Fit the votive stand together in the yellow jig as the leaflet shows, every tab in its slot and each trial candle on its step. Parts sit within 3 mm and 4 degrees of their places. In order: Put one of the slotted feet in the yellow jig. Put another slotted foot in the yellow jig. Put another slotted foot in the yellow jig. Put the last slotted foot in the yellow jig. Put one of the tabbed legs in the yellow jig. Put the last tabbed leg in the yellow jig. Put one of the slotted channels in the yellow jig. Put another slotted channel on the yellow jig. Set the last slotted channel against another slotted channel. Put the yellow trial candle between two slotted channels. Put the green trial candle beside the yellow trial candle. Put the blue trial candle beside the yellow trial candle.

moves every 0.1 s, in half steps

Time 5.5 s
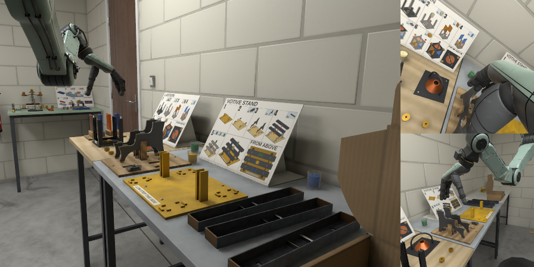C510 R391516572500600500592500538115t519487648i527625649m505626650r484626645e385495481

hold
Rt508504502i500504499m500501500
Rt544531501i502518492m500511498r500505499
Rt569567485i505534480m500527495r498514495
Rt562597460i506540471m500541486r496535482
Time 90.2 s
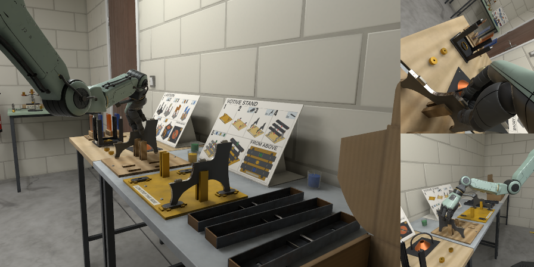C510 R430558565527594521446497584006t520542649i531567651m508568650r487548580e405515451

Rt502521493i498492496m499489495r500501497
Rt504532487i497486493m499484492r500500496
R500496498t504534485i497484493m498483491
R500482500r500500497
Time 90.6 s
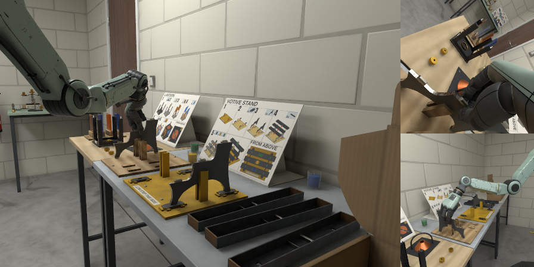C510 R430558565527594520446497584001t520546648i531566649m508567650r487548576e405515451

R500466500r500500497
R503448496r500500497
R506444487r500501497
R521456460r500501497
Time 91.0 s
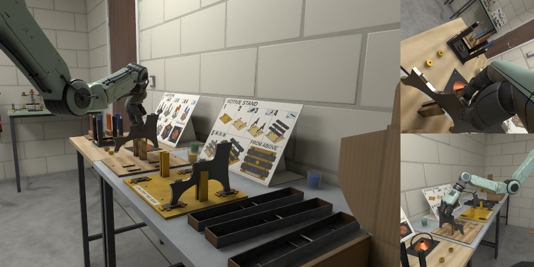C510 R431550564527594520446497584001t520546648i531567650m504565649r487549572e406515451

R535466434
R547478417i497483493r500501497
R552488410
R553494406
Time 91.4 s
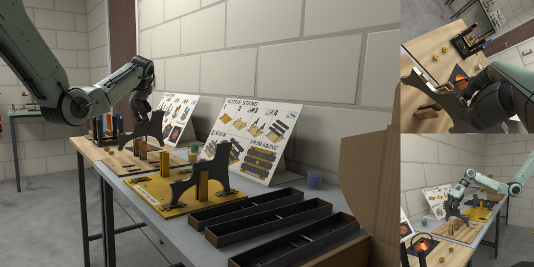C510 R441546547527594521446497584001t520545648i532567650m504565649r487550569e408521440

R550494408t502533485r500502498
R550492410
R552492410
R552490408
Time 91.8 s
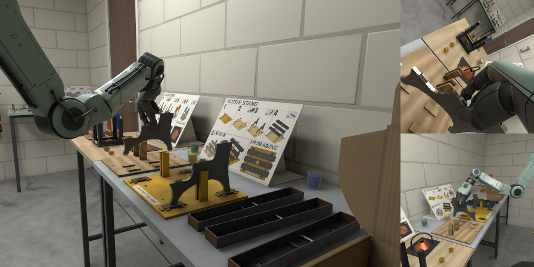C510 R452545527527594521446497584001t520545648i532567650m504565649r486552567e411526429

R552490408
R552490408
R550492410
R545496421t501533484i495483492
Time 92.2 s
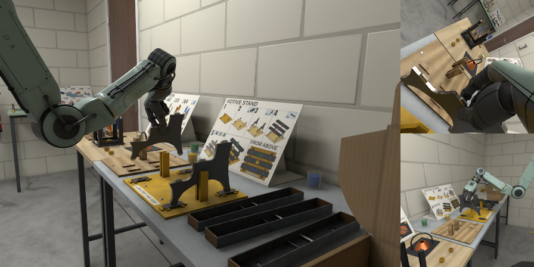C510 R463544507527594521446497584001t520545648i532566650m504565649r486552567e413529419

R537500436
R524504459
R511506479
Rt500532485m502484491
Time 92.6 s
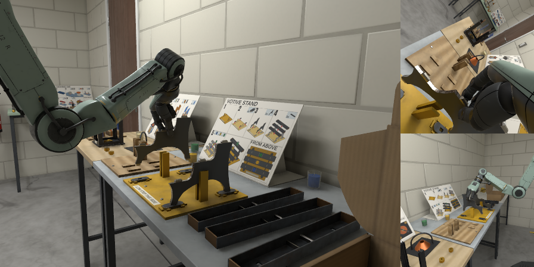C510 R469546498527594521446497584001t520546648i530567650m504565649r486552567e414530415

hold
hold
hold
R498498498500494498500
